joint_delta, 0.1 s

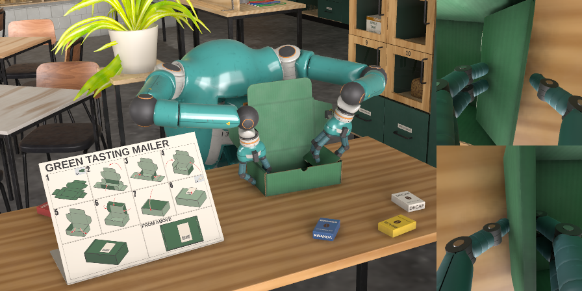R joints 103 61 -77 109 102 -76 -13, 437 -96 802, -20 19 -96, 16 97 16, 3, tips 0 -6 144, 12 15 146, -12 14 145. L joints 94 60 -56 95 105 -96 -38, 476 143 844, -30 -20 -93, 6 97 -23, 50, tips 0 34 146, 12 -33 147, -12 -34 147. Torso joints 374. Base. Camera 2121 -964 1608, -86 38 -34, 42 90 -5

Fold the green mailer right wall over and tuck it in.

R495496496497495504499497t500519490i500484494m500483493 L502496497494499497500496t500496500i500503500m500502500 B500500500
